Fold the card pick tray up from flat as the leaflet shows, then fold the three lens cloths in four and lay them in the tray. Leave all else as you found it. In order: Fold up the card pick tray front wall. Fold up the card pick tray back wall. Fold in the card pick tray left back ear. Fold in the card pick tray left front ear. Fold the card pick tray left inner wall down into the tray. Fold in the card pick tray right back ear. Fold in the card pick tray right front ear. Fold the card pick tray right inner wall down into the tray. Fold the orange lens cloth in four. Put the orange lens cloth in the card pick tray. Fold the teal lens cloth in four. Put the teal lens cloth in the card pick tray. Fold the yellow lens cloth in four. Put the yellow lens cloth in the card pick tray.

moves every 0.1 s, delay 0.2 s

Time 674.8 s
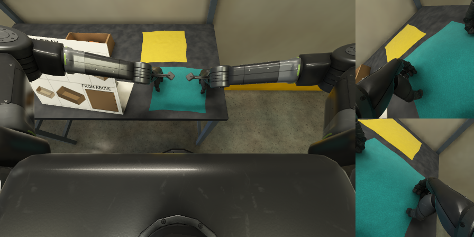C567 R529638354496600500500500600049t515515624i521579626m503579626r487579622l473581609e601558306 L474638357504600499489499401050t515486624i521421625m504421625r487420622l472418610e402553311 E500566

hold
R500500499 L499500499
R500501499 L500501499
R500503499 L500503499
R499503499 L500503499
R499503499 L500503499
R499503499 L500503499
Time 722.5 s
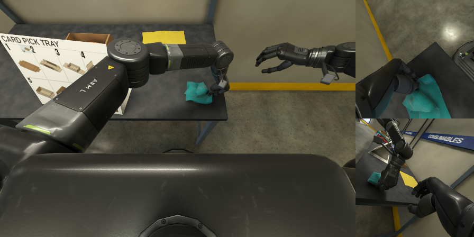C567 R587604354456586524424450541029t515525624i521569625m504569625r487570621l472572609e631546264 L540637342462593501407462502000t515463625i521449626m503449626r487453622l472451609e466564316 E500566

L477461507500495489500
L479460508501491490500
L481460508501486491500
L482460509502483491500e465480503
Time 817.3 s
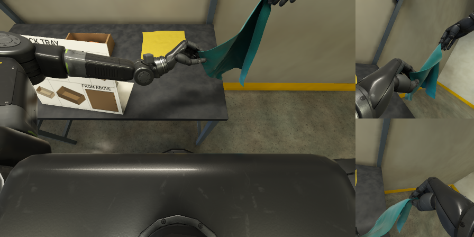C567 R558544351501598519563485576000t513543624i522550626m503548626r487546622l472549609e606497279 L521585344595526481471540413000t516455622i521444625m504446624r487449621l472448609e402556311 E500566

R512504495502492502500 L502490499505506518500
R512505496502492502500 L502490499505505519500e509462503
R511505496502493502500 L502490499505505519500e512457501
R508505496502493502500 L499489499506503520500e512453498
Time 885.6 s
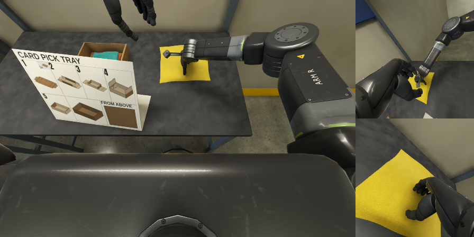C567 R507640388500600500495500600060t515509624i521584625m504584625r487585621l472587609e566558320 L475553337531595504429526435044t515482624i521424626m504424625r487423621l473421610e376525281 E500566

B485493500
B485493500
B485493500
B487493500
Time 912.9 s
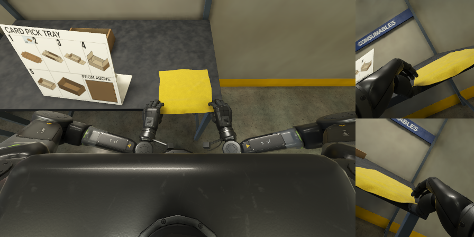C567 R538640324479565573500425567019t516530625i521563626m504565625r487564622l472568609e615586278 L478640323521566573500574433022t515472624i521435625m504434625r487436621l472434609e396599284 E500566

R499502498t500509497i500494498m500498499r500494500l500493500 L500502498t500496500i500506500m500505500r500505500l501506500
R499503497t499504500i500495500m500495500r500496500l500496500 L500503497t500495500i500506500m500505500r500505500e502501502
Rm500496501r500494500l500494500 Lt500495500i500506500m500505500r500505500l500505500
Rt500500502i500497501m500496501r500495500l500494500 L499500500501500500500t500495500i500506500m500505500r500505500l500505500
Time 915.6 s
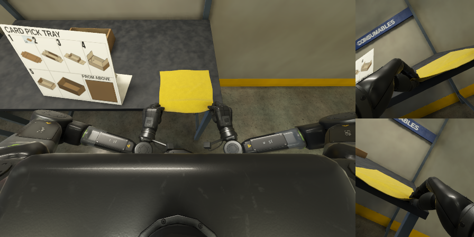C567 R538638324479568571499428569000t515541625i522551626m503551626r487547622l472549610e616585278 L478638322520568571500572431000t514459625i523451625m504450626r487453622l472451609e395597285 E500566

R499472523486500500500 L499473523486500500500e490472515
R499473525485500500500 L499473525485500500500e491470516
R499474526485500500500 L499474526485500500500e492469516
R498475527484500500500 L498475527485500500500
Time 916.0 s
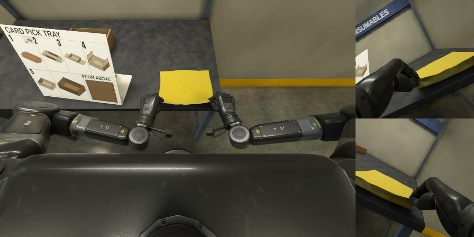C567 R538629330479578559500439580000t515541625i522551626m503551626r487547622l472549610e620575280 L478629329521578559500561420000t514459625i523451625m504450626r487453622l472451609e392589289 E500566

R499476528483500500500 L498477528483500500500
R499478530482500500500 L499478530482500500500
R499481531482500500500e494467517 L499481532482500500500
R499486532482500500500 L499486532482500500500
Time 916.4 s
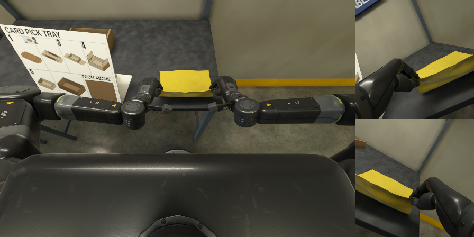C567 R538620340479589542499457590000t515542625i522551626m503551626r487547622l472549610e622563284 L478620338521588542500543410000t513458625i523451625m504450626r487453622l472451609e389577295 E500566

R499492533482500500500 L498492532482500500500e505473514
R498497532483500500500 L499497532483500500500
R498499522489500500500 L499500523489500499500
R499499510495501500500 L499499510495500499500
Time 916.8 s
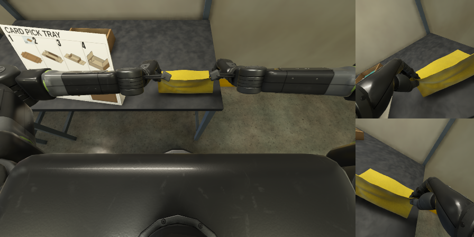C567 R537616352479596519499480598000t515542625i523551626m503551626r487547622l472549610e619552290 L477615350521596520500520402000t513458625i523450625m504450626r487453622l472451609e390566300 E500566

L499499500
hold
hold
hold
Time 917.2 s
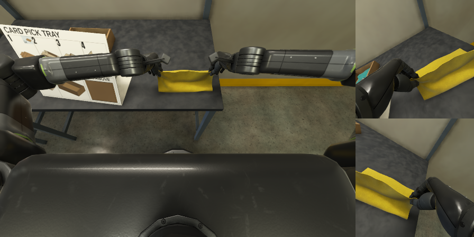C567 R537615357479597509500490600000t515542625i523551626m503551626r487547622l472549610e616549294 L477615355521597510500510400000t513458625i523450626m504449626r487453622l472451609e391563302 E500566

hold
hold
hold
L500499498
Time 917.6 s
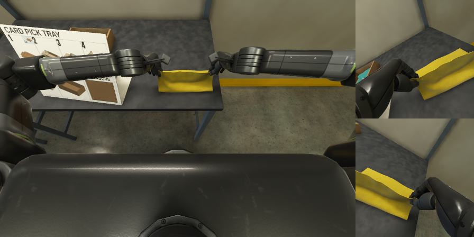C567 R537615357479597510500490599000t515542625i523551626m503551626r487547622l472549610e616549294 L477615356521597510500510401000t513458625i523450625m504449626r487453622l472451609e391563302 E500566

hold
hold
hold
hold
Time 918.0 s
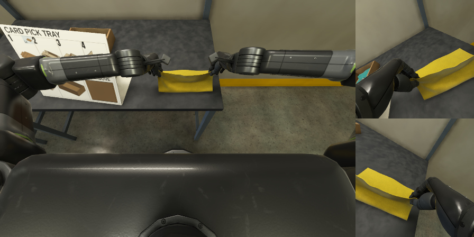C567 R537615357479597510500490599000t515542625i523551626m503551626r487547622l472549610e616549294 L477616355521597510500510401000t513458625i523450625m504449626r487453622l472451609e391563302 E500566

hold
hold
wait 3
R500505511494499500500 L499505511494500501500
R499511523489499500500 L499511522489500501500
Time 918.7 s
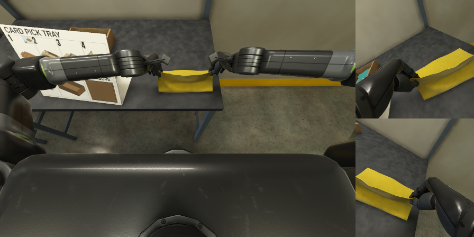C567 R537616357479597510500490599000t515542625i523551626m503551626r487547622l472549610e616549294 L477616355521597510500510401000t513458625i523450625m504449626r487453622l472451609e391563302 E500566

R499517532487500500500e476494524 L499516531486500500500
R499521533487500500500 L499521532487500500500
R499523531488500500500 L499524531488500500500
R499524528489500500500 L499525527490500500500
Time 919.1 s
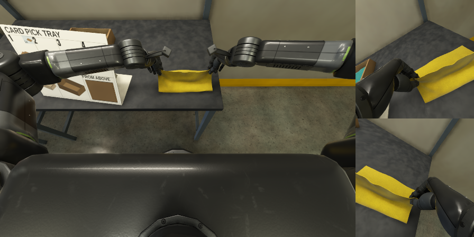C567 R537620364479598499499501600000t515542625i523551626m503551626r487547622l472549610e611547299 L477619362521598499500498400000t513458624i523450626m504449626r487453622l472451609e395562305 E500566

R499524524491500500500 L499524524491500500500
R499523522492500500500 L499523522492500500500e523506511
R499520519494500500500 L500520519494499500500
R500517515495501499500 L500517515495499500500
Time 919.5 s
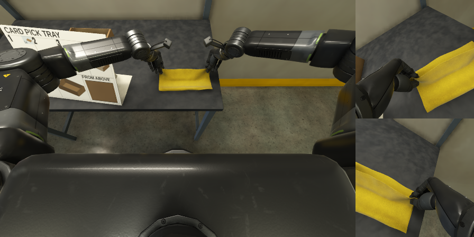C567 R537629374479596483499517599000t515542625i523551626m503551626r487547622l472549610e601550307 L477629372521596484500483401000t513458624i523450626m504449626r487453622l472451609e403565309 E500566

R500513510 L500513510
R500508507 L499509507
R500504503 L499504503
hold
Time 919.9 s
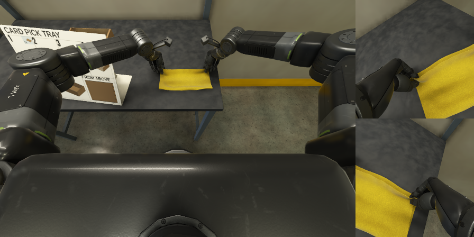C567 R537637381480595476500524597000t515542625i523551626m503551626r487547622l472549610e593555311 L477637378521595476501475403000t513458624i523450626m504449626r487453622l472451609e410567312 E500566

hold
hold
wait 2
R500498498 L500498499
hold
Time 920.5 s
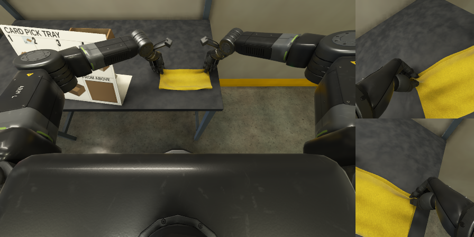C567 R537638382480595476500524597000t515542625i523551626m503551626r487547622l472549610e592556312 L477638380521595477501476403000t513458624i523450626m504449626r487453622l472451609e411568312 E500566

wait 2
R500499500
R500499500500500501500t502515494i498490496m501496497r500501500l500501500 L500498500500501500500t503486495i497508497m500505497r500499500l500499500
Rt501503498i498500499m501503499r500507500l500506500 Lt502499498i498499499m500497498r500492500l499494500
R500498500t500489499i499511500m501511499r500513501l499518501 Lt502512500i498487500m500487500r500487501l499482501
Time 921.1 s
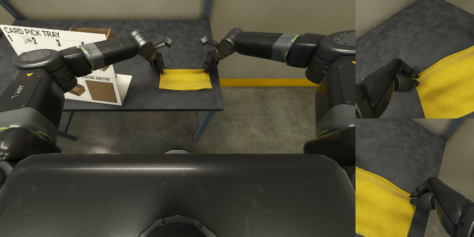C567 R537638382480595476500524597000t515542625i523551626m503551626r487547622l472549610e592556312 L477638380521595477501476403000t513458624i523450626m504449626r487453622l472451609e411568313 E500566

Rt500486500i499512499m500513500r500517501l499514500 L499498499t503513500i499485501m501487499r500489500l499484500
Rt501485500i499513499r500511500l500508499 Lt503513500i499483499m500489500r500491500l501491500
Rt500494500i499505499m500504500l501503499 Lt500505500i500494499m500497500r500494499l501497499
Rt500499500 L500499499
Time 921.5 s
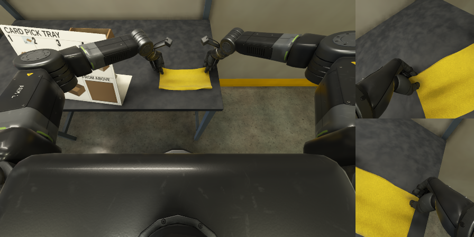C567 R537638382479595476499524597010t515535624i521560626m504560625r487559623l471563610e592556311 L477638380521595476500476403011t515466624i521442626m504439625r487442622l471437610e412568313 E500566

Ri500498500 Lt500499500i500503500r500498500
Rt500498500i501502500m500503500r500503500l500504500 Lt500502500i500498500m500497500r500496500l500496500
R500498499l500504500 L500498499
R499497499t500497500m500503500r500503500l500504500 L500497500
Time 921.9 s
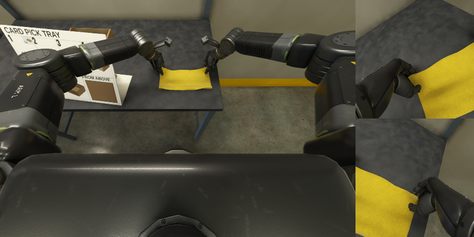C567 R537638382479595476499524597021t515529624i520565625m504564625r487565622l472566609e593556311 L477638380521595476500476403021t515471624i521435625m504436625r487436621l472434609e411568313 E500566

R499496500t500495500i500504500m500505500r500505500l500505500 L500496500t500505500i500496500m500496500r500495500l500496500
R500495500t500497500m500503500r500503500l500503500 L500495500t500503500i500497500m500498500r500497500l500497500
R500493501501500500500t500494500i500507500m500506500r500506500l500506500 L500494500501500500500t500507500i500494500m500494500r500493500l500493500
R500491500502500500500t500497500i500503500m500502500r500502499l500502500 L499491500502500500500t500502500i500498500m500498500r500498500l500498500
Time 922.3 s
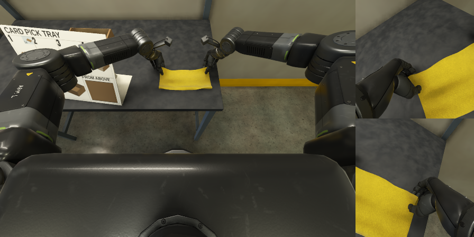C567 R537637382479595476499524597027t515526624i521568625m504568625r487569622l472571609e592556312 L477637380521595476500476403027t515474624i521432625m504432625r487432621l472430609e412568313 E500566

R499486499504500500500t500493500i500506500m500506500r500507499l500507500e504490499 L499486499503500500500t500507500i500493500m500493500r500493500l500493500
R500481497505500500500t500497500i500502500m500502500r500503500l500502500e508487497 L499481497505500500500t500502500i500498500m500498500r500498500l500498500
R500475495506500500500t500495500i500505500m500505500r500505500l500505500e511484495 L500476495506500499500t500506500i500495500m500495500r500495500l500495500
R500474493506500500500 L500474494507500499500m500497500
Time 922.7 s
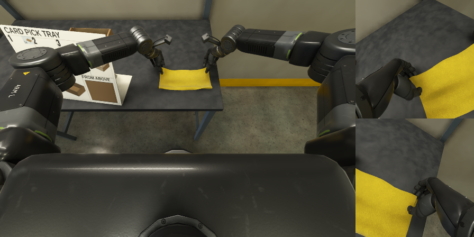C567 R537634383479595479499522598038t515520624i521574625m504573625r487574621l472576609e594554311 L477634380520595478500478402037t515479624i521427625m504427625r487426621l472424609e410566312 E500566

R500480495505500500500 L500480495t500503500
L500491497502500500500
hold
hold
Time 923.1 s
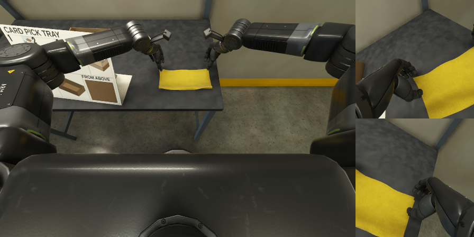C567 R537626381479597486500514599047t514516624i521578625m504578625r487578621l472581609e598548309 L477625379521597486500486401047t515485624i521422625m504422626r487422621l472420609e406563311 E500566

hold
R508492493503496501500t501502500i500499500m500499500r500496500l500496500 L505498497501506501500
R517484487506493502500t501507500i500498500 L510497496502512501500e504496503
R525479484508492502500t500503500m500498500r500498500l500499500 L514496495502516502500
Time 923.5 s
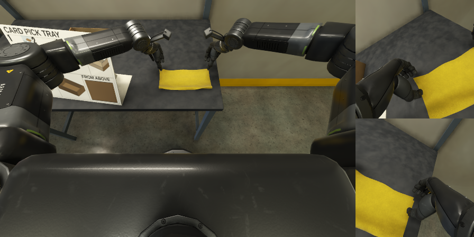C567 R537625381479597486500514599048t514516624i521578625m504578625r487579621l472581609e598548309 L477625379521597486500486401048t515485624i521422625m504422626r487421621l472419609e406563311 E500566

R525480483508492502500t500503500m500499500r500499500l500499500 L514496495502517502500
R525480484509491502500t500508499i499495500m500497500 L514497495502517502500
R523481484508491503500t500502500i500496500m500496500r500497500l500496500 L513497496502517501500
R521480484507491503500t500503500i500496500m500495500r500495500l500496500 L513496496502517501500
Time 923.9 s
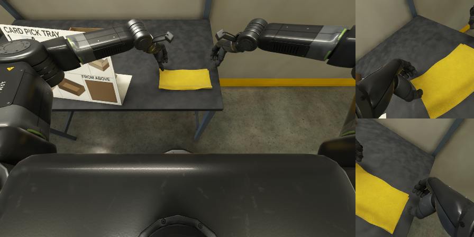C567 R545619377478597493490505599042t515520624i521577625m504577625r487575621l472578609e609546301 L481624378516598485482488402048t515485624i521422625m504422626r487421621l472419609e407561312 E500566

R519481483506491503500i500496500m500495500l500496500e521493474 L513496495502517501500
R518481483506490502500i500499500m500501500l500497500 L513497495503516502500
R518482482506490502500t500507499i500497500m500499500 L513498495503516501500
R517481482506490503500t500499500i500501500 L512498495503517501500e508498503
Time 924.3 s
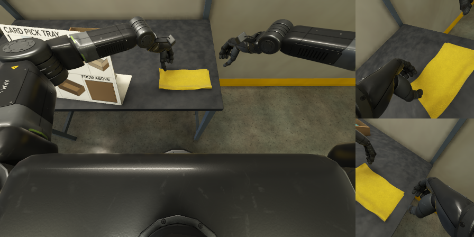C567 R553612371474597500478494597032t515524624i521572625m504571625r487571621l472574609e619544289 L486623377511598484460490409048t515485624i521422625m504422626r487421621l472419609e409561313 E500566

R517481482506490503500t500505499i500497500m500497500 L511501495502517501500
R517481483506490503500t500497500i500499500 L511502495503517501500
R516483484505491502500t500503500m500499500 L512503495503517500500
R510487489504494502500t500497501 L511502495503518500500
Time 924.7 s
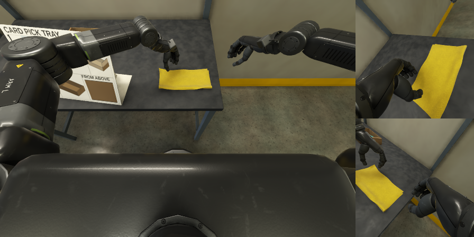C567 R560605365471596505466485593029t515526624i521570625m504570625r487570621l472572609e626543278 L491623375505599486441492420048t515485624i521422625m504422626r487421621l472419609e412561315 E500566

R504493494 L511502494502518500500
R499498498500499500500 L511502495503517500500
L511502495503517500500
Rt500499500 L512502495503517500500
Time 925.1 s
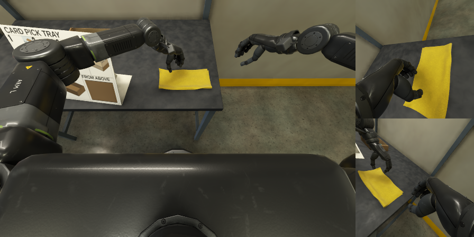C567 R564600361468594508459479588028t515526624i521569625m504569625r487570621l472572609e629545271 L495625374502599489424494435048t515485624i521422625m504422626r487421621l472419609e415564316 E500566

L512502494503518501500
L511502494503517501500
L511503495503517500500
L509505496503517499500
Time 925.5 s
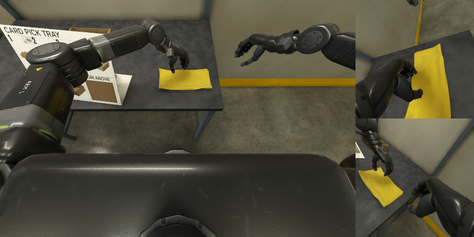C567 R564601361468595507458479588029t515525624i521569625m504569625r487570621l472572609e630545271 L500626372499600493411496454048t515485624i521422625m504422626r487421621l472419609e420566316 E500566

R499499499 L507509496502516499500
L506510496502516499500e514506501
L506511496502516499500
L507510496502516499500
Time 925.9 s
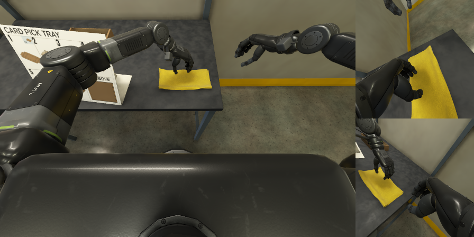C567 R564601361468595507458479588030t515524624i521569625m504569625r487570621l472572609e629545271 L504628371498600497403497475048t515485624i521422625m504422626r487421621l472419609e425569317 E500566

L506511496502514499500
L504510497501509499500
L500511498501504500500
L499510499
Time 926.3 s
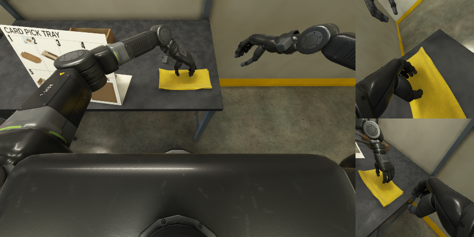C567 R564601361468595507458479588030t515524624i521569625m504569625r487570621l472572609e629545271 L507633370499600499400499496048t515485624i521422625m504422626r487421621l472419609e431572317 E500566

L499510499
L499506499
hold
hold
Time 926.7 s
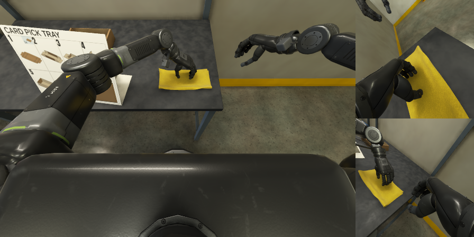C567 R564601361468595507458479588030t515524624i521569625m504569625r487570621l472572609e629545271 L507637370499600500400499500048t515485624i521422625m504422626r487421621l472419609e433575316 E500566

hold
hold
hold
hold
R498499499
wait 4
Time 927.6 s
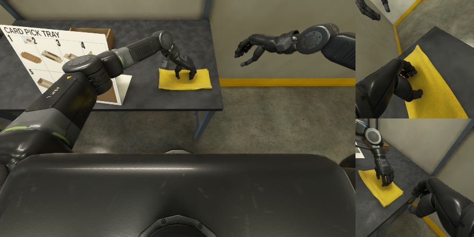C567 R564601361468595507458479588030t515524624i521569625m504569625r487570621l472572609e629545271 L507638370499600500400499499048t515485624i521422625m504422626r487421621l472419609e433575316 E500566

L498500499
L498502499500500499500
L499503499
L499503499
L500503499
L499503499
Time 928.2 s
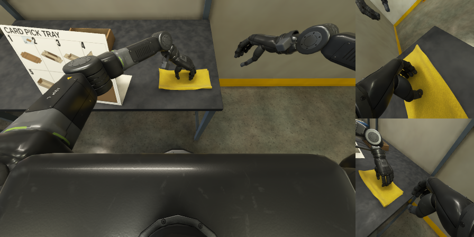C567 R564601361468595507458479588030t515524624i521569625m504569625r487570621l472572609e629545271 L507639370499600500400499499048t515485624i521422625m504422626r487421621l472419609e433576316 E500566

L499504499
R499499499 Li500499500m500499500
hold
hold
